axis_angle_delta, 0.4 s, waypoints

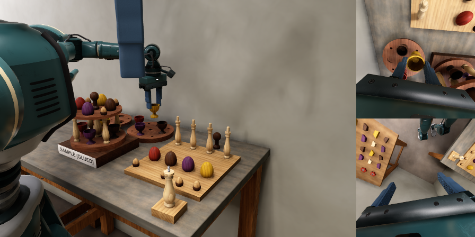R 297 -291 456, 0 0 -100, 0 100 0, 110. L 354 525 162, 0 0 -100, -77 -64 0, 43. Base. Camera 303 -603 492, 12 94 -33, 99 -13 -1

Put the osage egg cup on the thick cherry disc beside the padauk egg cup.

right position: 0.0 0.0 0.0
left position: 2.1 11.1 -3.1; rotation: 0.94 -0.33 0.02 0.4; gripper: 3.4
base: 0.0 0.0 0.0
